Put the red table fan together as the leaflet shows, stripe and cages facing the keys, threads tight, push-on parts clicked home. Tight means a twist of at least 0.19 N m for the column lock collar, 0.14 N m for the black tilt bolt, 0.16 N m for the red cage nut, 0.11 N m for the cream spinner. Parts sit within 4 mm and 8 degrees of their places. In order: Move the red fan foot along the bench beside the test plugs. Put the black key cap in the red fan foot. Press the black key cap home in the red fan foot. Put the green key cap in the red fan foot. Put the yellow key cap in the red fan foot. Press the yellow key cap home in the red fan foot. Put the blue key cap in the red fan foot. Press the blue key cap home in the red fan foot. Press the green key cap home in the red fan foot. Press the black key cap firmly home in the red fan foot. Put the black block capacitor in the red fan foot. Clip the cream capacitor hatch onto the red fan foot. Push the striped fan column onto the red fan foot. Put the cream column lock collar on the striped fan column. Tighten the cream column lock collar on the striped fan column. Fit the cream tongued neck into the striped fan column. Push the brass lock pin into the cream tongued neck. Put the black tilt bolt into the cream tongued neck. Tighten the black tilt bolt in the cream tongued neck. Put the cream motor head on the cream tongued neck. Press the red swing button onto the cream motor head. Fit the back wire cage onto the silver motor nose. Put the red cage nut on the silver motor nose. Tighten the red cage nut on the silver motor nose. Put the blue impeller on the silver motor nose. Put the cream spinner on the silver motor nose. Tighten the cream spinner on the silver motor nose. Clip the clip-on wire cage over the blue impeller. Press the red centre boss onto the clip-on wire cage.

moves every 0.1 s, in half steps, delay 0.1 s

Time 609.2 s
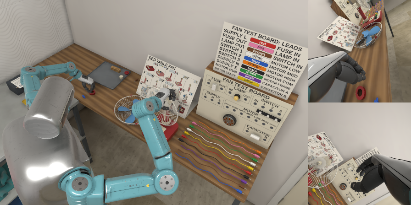C545 R522705450543585530538453579034t515523625i521571625m504571626e515720363 L396799569500600500401500489000t515459624i521449625m504450625e337724515

L499508516500476500500t500521502i501474503m500477502
L498512520500470500500t501526501i501472500m500474501
L498514523500468500500t500523500i500481499m500483500
L498514523500468500500i500489498m500487499
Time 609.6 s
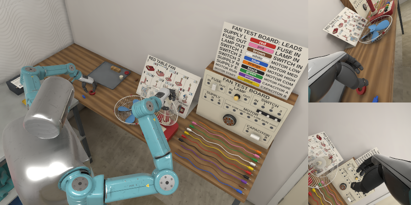C545 R522705450543585530538453579034t515523625i521571625m504571626e515720363 L396801573500600500405500469044t515483625i522423626m504425626e337723515

L501512523500466500500
L498514523500466500500
L498514523501468499500
L498514523501468501500
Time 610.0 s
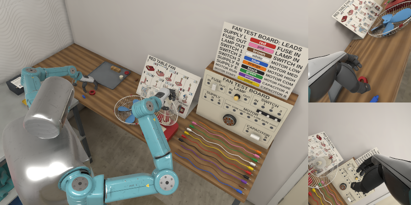C545 R522705450543585530538453579034t515523625i521571625m504571626e515720363 L395804578500600499415500447056t515489625i522417626m504418625e337726514

L500512524500466500500
L500512524500466500500
L498514523500466500500
L499514521501466499500
